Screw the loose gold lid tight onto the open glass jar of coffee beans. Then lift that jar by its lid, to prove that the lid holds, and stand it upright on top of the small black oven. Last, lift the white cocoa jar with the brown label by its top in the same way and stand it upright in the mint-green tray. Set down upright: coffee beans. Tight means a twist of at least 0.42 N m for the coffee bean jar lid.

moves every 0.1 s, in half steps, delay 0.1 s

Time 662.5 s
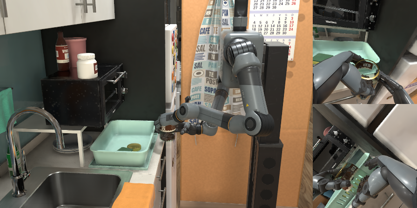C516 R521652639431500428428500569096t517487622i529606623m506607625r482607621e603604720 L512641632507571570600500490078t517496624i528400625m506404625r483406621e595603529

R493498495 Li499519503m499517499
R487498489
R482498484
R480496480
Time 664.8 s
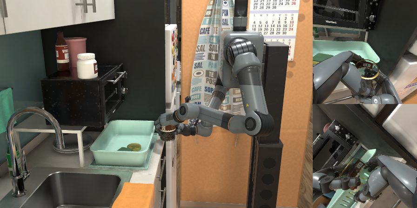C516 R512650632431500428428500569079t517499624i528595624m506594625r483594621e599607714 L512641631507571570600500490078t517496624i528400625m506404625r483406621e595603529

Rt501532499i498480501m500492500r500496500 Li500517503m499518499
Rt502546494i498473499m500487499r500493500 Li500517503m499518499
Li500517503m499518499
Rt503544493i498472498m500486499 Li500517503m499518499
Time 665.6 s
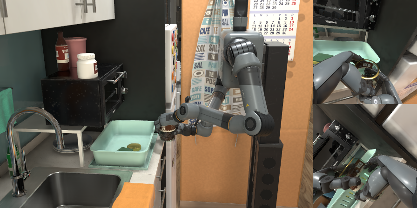C516 R512650632431500428428500569074t517503624i528593625m506594625r483594621e599607714 L512641632507571570600500491078t517496624i528400625m506404625r483406621e595603530

Lt503461495i500515503m499516499
Lt501482500i500507502m499507500
Lt500501500i500500501m500499500
Li500501500r500499500
Rt503545493i498471498m500485499 L502500500t500501500i500501500m500498500r500498500
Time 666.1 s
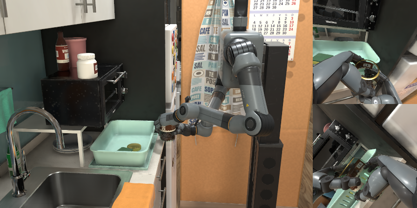C516 R512651632431500428428500569074t516503624i528593625m506594625r483594621e599607714 L512641632507571570600500491083t517500624i529398625m506403625r483406621e595603530

L502500500500502500500t501500500i500499499m500497500r500497500
Lt501501500i500497499m500496500r500495500
Lt501511499i500495499m500492500r499492500
Lt501514497i501495498m500493500r499493500
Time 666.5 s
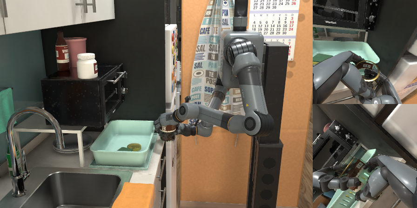C516 R512651632431500428428500569074t515503624i528592625m506593625r483594621e599607714 L512641632507571570599500490090t517503624i529396624m506398625r483400621e594603529

Lt500511498r499493500
Lt500504499
Li500500501r500498500
hold
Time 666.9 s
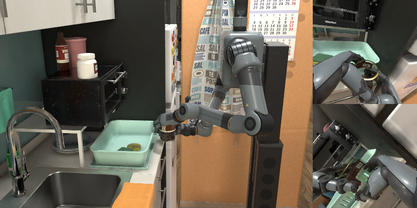C516 R512651632431500428428500569074t515503624i528592625m506594625r483594621e599607714 L513641632507571570599500490096t517514621i529393623m506393625r482393621e594603529

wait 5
Li500498499
hold
hold
Li500497499
hold
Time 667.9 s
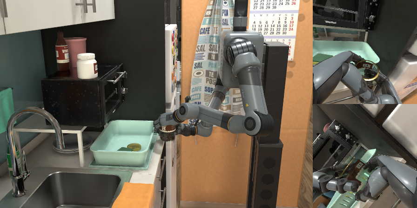C516 R512651632431500428428500569074t515502624i528592625m506593625r483594621e599607714 L512641632507571570599500490096t517514622i529396624m506393625r482393621e594603529

hold
Li500499500
Li500501500
hold
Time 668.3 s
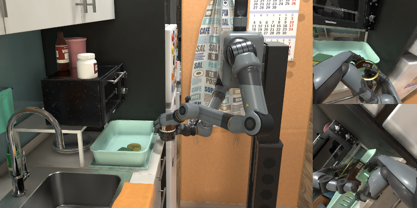C516 R512651632431500428428500569074t515503624i528592625m506594625r483594621e599607714 L512641632507571570599500490096t517513622i529393623m506393625r482393621e594603529

hold
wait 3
L499498494
L498496486
L495490474
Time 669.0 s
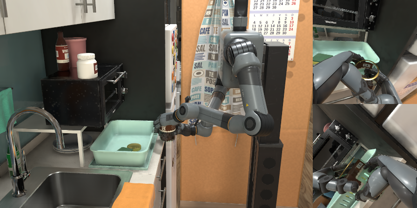C516 R512651632431500428428500569074t515503624i528592625m506594625r483594621e599607714 L512641631507571570599500490096t517514622i529394623m506393625r482393621e594602528

L492484463
L482480452500502502500
L474478445498504502500t499495502i500504502m500505500r500505500
L464482452492512503500
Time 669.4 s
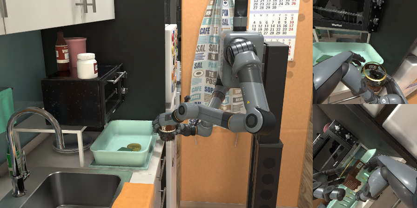C516 R512651632431500428428500569074t515503624i528592625m506594625r483594621e599607714 L510637622507571570599501489096t517513622i529394623m506393625r482393621e591595519

L458488467489518507500
L456494481485524510500m500501500
L457498493483528510500e398442471
L457500497483530510500e399442481
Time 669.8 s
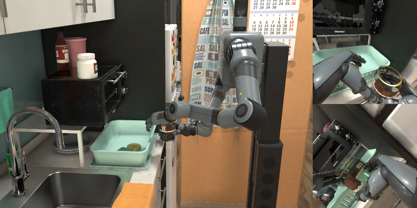C516 R512651632431500428428500569074t515503624i528592625m506594625r483594621e599607714 L501635615513578562596505474094t517509623i529398625m506398625r482398621e572583510

L459500497483528510500e411446492
L460500499483528510500
L460500499481530510500
L459500497481530512500
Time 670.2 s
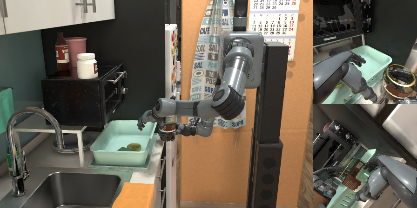C516 R512651632431500428428500569074t515503624i528592625m506594625r483594621e599607714 L494636615519585549589507455094t517509623i529398625m506398625r482398621e558575509

L457500497481530512500
L460500499481530512500
L460500501481530510500
L462502500481530510500
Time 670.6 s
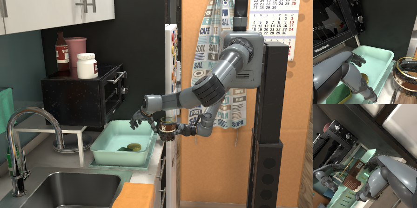C516 R512651632431500428428500569074t515503624i528592625m506594625r483594621e599607714 L484637613520593530574506433094t517509623i529398625m506398625r482398621e539562514

L464504500483528512500
L464510504481522514500
L465516512480518518500
L470528518480512520500
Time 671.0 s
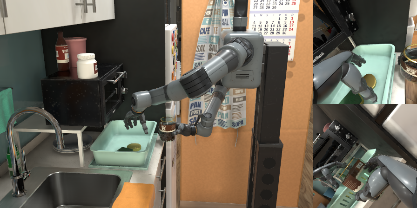C516 R512651632431500428428500569074t515503624i528592625m506594625r483594621e599607714 L475639613515598513559502419094t517509623i529398625m506398625r482398621e531561521

L474540519484506522500
L482548516488502517500
L489552511491500513500
L495546507495500509500
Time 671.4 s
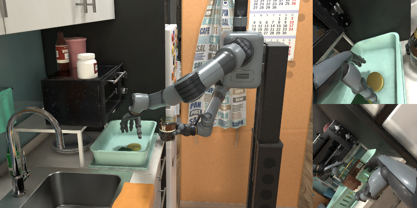C516 R512651632431500428428500569074t515503624i528592625m506594625r483594621e599607714 L469648617502600501555500417094t517509623i529398625m506398625r482398621e529569527

L500540502
L500530500
L502522500
L502510502
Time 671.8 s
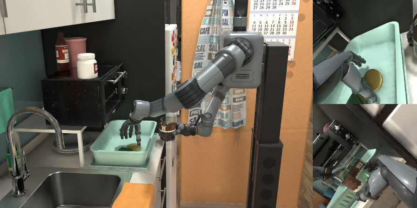C516 R512651632431500428428500569074t515503624i528592625m506594625r483594621e599607714 L469656617500600500555500417094t517509623i529398625m506398625r482398621e530574529

L500502500
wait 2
L502500498
L504502496
L506502495
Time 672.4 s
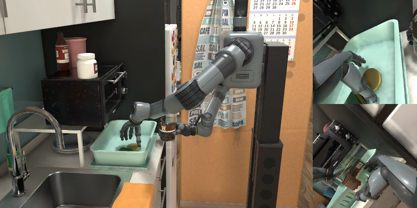C516 R512651632431500428428500569074t515503624i528592625m506594625r483594621e599607714 L469657617500600500555500417094t517509623i529398625m506398625r482398621e530574529

L506500495
L506500495
L506502497
hold
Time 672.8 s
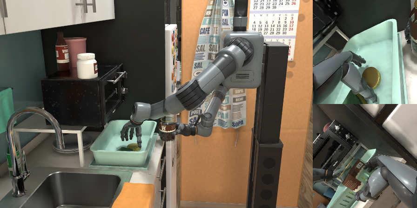C516 R512651632431500428428500569074t515503624i528592625m506594625r483594621e599607714 L470657616500600500555500417094t517509623i529398625m506398625r482398621e531574528

L502500500
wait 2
L500502500
L502506500
L502510500
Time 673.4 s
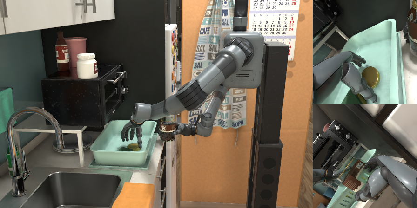C516 R512651632431500428428500569074t515503624i528592625m506594625r483594621e599607714 L470658616500600500555500417094t517509623i529398625m506398625r482398621e531574528

L500510500
L500510502
L500510500
L500510500
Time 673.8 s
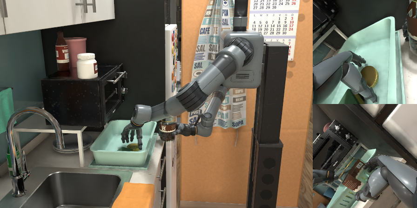C516 R512651632431500428428500569074t515503624i528592625m506594625r483594621e599607714 L470660616500600500555500417094t517509623i529398625m506398625r482398621e531576529

L502510500
L502510500
L500510500
L500510500
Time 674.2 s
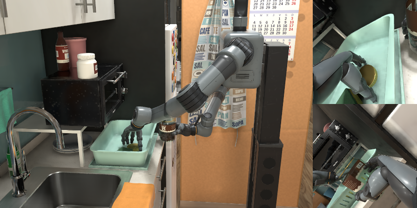C516 R512651632431500428428500569074t515503624i528592625m506594625r483594621e599607714 L470663616500600500555500417094t517509623i529398625m506398625r482398621e531577530

L502510500
L502512500
L500512500
R500500500 L502498498
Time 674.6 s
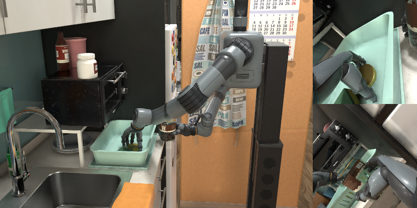C516 R512651632431500428428500569074t515503624i528592625m506594625r483594621e599607714 L470664616499600501555501417094t517509623i529398625m506399624r482398621e532578530

Lm500499500
hold
hold
hold
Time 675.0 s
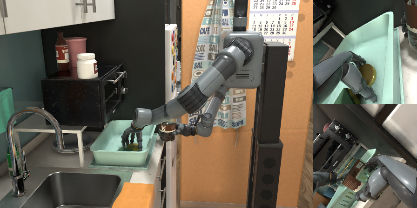C516 R512651632431500428428500569074t515503624i528592625m506594625r483594621e599607714 L470664616500600500555500417094t517509623i529398625m506398624r482398621e532578530

hold
L500496500
L500494500t500496500i500502500m500503500r500502500
Lt500494500i500504500m500505500r500505500
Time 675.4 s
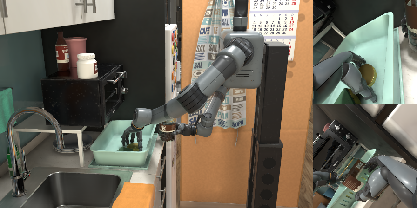C516 R512651632431500428428500569074t515503624i528592625m506594625r483594621e599607714 L471663616500600500555500417092t517507623i529399625m506398624r482398621e532577530

Lt500494500i500504500m500505500
Lt500495500i500504500m500505500r500505500
Lt500494500i500504500m500505500r500505500
Lt500494500i500504500m500505500r500505500
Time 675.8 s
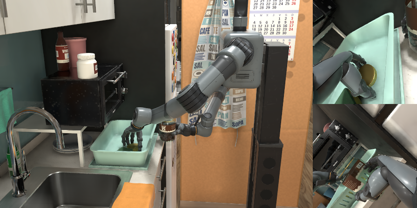C516 R512651632431500428428500569074t515503624i528592625m506594625r483594621e599607714 L471663616500600500555500417078t517500623i528405625m506405624r483405621e532577530

Lt500494500i500503499m500505500r500505500
Lt500494500i500503499m500505500r500505500
Lt500495500i500504500m500505500r500505500
Lt500499500i499506500m500501500r500505500
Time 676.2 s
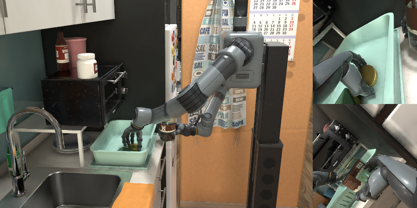C516 R512651632431500428428500569074t515503624i528592625m506594625r483594621e599607714 L471663616500600500555500417068t517494623i528409624m506410624r484411621e532577530

Li499507500r500505500
Lt500498500i500501500
Lt501481499i499507500m500505500
Lt502464495i499516500m500510499r500501500
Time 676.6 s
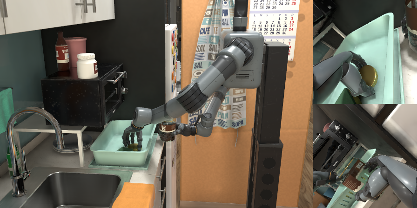C516 R512651632431500428428500569074t515503624i528592625m506594625r483594621e599607714 L471663616500600500555500417066t517493623i527412624m506410624r484416621e532577530

Lt504455490i498525498m500514499
Lm500515498
Lt505457489i498527497m500517498r500502500
hold
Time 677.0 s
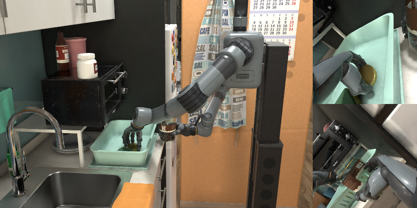C516 R512651632431500428428500569074t515503624i528592625m506594625r483594621e599607714 L471663616500600500555500417062t515490624i527412625m506410625r484418621e532577530

Lr500502500
L500500500
L500494500
L500484500
L500470500500496500500
L502460500500492500500
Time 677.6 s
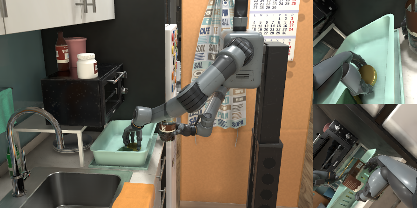C516 R512651632431500428428500569074t515503624i528592625m506594625r483594621e599607714 L471661616500600500556500417062t515490624i527412625m506410625r484418621e532576528

L504450500500484500500t507458489i498528497
L506446499500476500500
L506446499500470500500
L508450501500468500500
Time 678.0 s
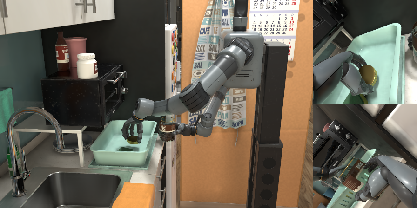C516 R512651632431500428428500569074t515503624i528592625m506594625r483594621e599607714 L471650616500600500567500426062t516490624i527412625m506410625r484418621e535576525

L510450501500466500500
L512450503500464500500
L519454508500462500500
Rt506545493 L527458511500464500500
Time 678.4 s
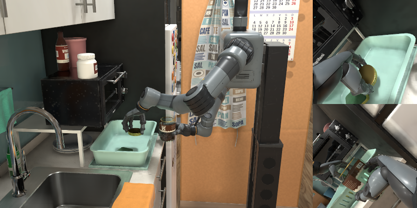C516 R512651632431500428428500569074t515503624i528592625m506594625r483594621e599607714 L474639616500600500584500446062t516490624i527412625m506410625r484418621e538579524

L534462514500466500500e501516512
L538464518500466500500e498516516
Rt503545493 L540464520500464500500
L542466519500464500500
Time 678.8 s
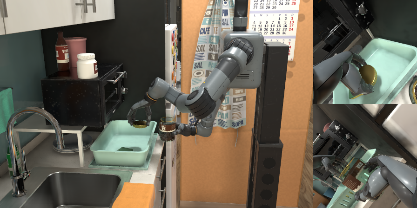C516 R512651632431500428428500569074t516502624i528593625m506593625r483594621e599607714 L481630619500600501596501471062t516490624i527412625m506410625r484418621e539583527

L542466519498466498500
L542468519498466498500
L542466519498464500500
L543468521500464500500
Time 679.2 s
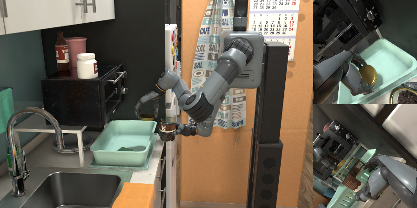C516 R512651632431500428428500569074t515503624i528592625m506594625r483594621e599607714 L490623623500600501600500498062t516490624i527412625m506410625r484418621e538590536

L545474521500464498500e490526557
L547484523498466498500e486520556
L543494521498470498500t507457488e466490540
L537500524500478498500e424430521
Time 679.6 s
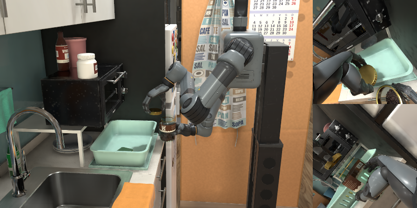C516 R512651632431500428428500569074t515503624i528592625m506594625r483594621e599607714 L499618627500600501597500525062t516490624i527412625m506410625r484418621e534592546

L534506516500480498500e393374514
L535512508498476498500e410382526
L537514510498478498500e440414541
L534512512500486498500e464448538
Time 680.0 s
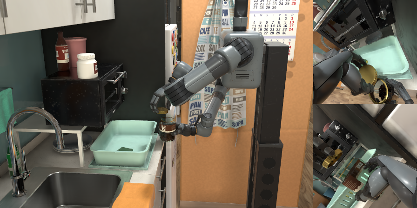C516 R512651632431500428428500569074t515503624i528592625m506594625r483594621e599607714 L506619630499600501592501539062t518490624i527412625m506410625r484418621e519574550

L527510509500492498500e481474526
L519508506e490486515
L510506503e493486511
Lt504458488
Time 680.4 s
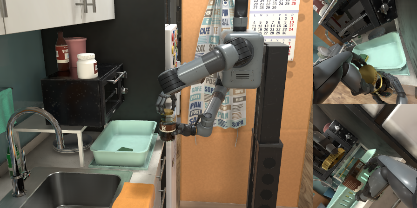C516 R512651632431500428428500569074t515503624i528592625m506594625r483594621e599607714 L512621632499600500589500546062t518490624i527412625m506410625r484418621e513566556

hold
hold
hold
L502502500e498494502
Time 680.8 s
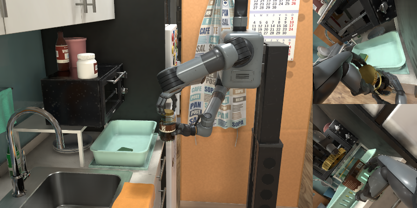C516 R512651632431500428428500569074t515503624i528592625m506594625r483594621e599607714 L512622632500600500589500546062t517490624i527412625m506410625r484418621e513566556

R502500498498500500500 L502504500e494488505
R502500496496500498500 L504506502e493486507
R502500496494500499500 L506506501e493484507
R502498496494500499500 L506504501
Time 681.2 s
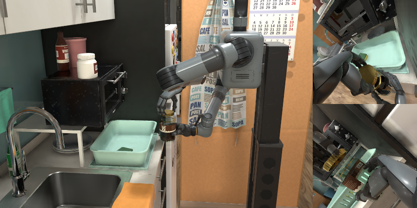C516 R512651631431499428428502569074t515503624i528592625m506594625r483594621e599608714 L513623632500600500589500546062t517490624i527412625m506410625r484418621e512563558

L506504499
hold
hold
hold
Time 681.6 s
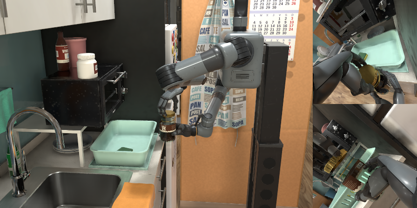C516 R512651631431498428428504569074t515503624i528592625m506594625r483594621e599608713 L514624632500600500589500546062t517490624i527412625m506410625r484418621e512563558

L500500500
L502504500
L502506500
L500506500
L500506500
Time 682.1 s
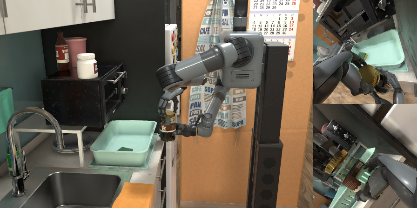C516 R512651631431498428428504569074t515503624i528592625m506594625r483594621e599608714 L514625632500600500589500546062t517490624i527412625m506410625r484418621e512563558

L500506500
L500506500
L502506500t504458489
L502506500
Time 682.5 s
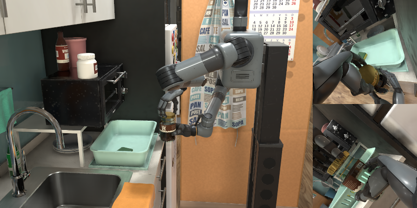C516 R512651631431498428428504569074t515503624i528592625m506594625r483594621e599608714 L514626632500600500589500546062t517490624i527412625m506410625r484418621e512564558

L500506500
L500506500
hold
L502504500
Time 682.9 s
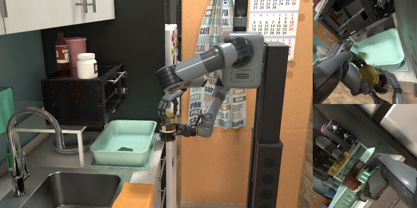C516 R512651631431498428428504569074t515503624i528592625m506594625r483594621e599608714 L514627632499600500589500546062t516490624i527412625m506410625r484418621e512564558

hold
L502506500
hold
hold
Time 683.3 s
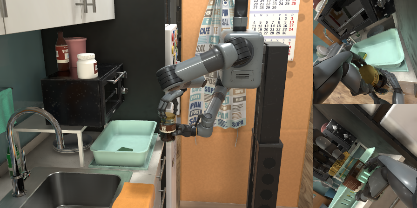C516 R512651631431498428428505569074t514503624i528592625m506594625r483594621e599608713 L514627632499600500589501546062t516490624i527412625m506410625r484418621e512564558

hold
L502504500
hold
hold
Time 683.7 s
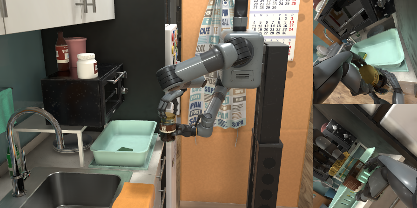C516 R512651631431498428428505569074t514503624i528592625m506594625r483594621e599608713 L514627632499600500589501546062t516490624i527412625m506410625r484418621e512564558

L500500500
L500500500500500496500
L498496500501500492500
L498494498503500490500
